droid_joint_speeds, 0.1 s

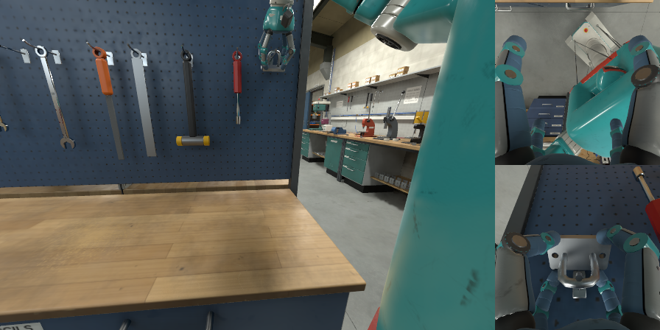R joints 86 93 -47 89 79 -109 12, 444 -559 439, 34 -34 -88, 94 4 34, 55, tips 0 -34 122, 36 0 123, 0 35 123, -35 0 123. L joints 141 24 -68 59 -45 115 -9, 289 -37 548, 0 0 -100, 0 -100 0, 126, tips 0 73 123, 73 0 123, 0 -73 123, -73 0 123. Torso joints 491. Camera 136 -71 273, 62 -74 -27, -76 -65 0

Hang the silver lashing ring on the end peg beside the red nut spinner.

[0.06, -0.01, 0.03, 0.01, 0.01, -0.09, 0.01, 0.40, 0.000, -0.033, 0.004, 0.031, 0.000, 0.005, 0.000, 0.036, 0.005, -0.035, 0.000, 0.005, 0.00, -0.01, 0.00, -0.01, 0.00, 0.00, 0.00, 0.00, 0.000, 0.000, 0.000, 0.000, 0.000, 0.000, 0.000, 0.000, 0.000, 0.000, 0.000, 0.000, 0.000]
